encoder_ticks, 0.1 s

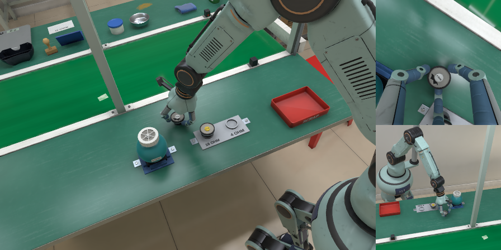R joints -9 27 107 -5 16 124, 529 86 30, 33 5 -94, -33 -93 -17, 43, tips 0 -28 147, 26 15 147, -27 16 147. Torso joints 161. Base. Camera 57 443 709, 48 -41 -78, -72 -69 -8
1949,2357,3264,1995,2225,3457,43,0,-28,147,26,15,147,-27,16,147,161,0,0,2048

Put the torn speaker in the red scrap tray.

1950,2360,3265,1995,2221,3457,32,0,-22,144,17,10,143,-17,10,143,162,0,0,2048
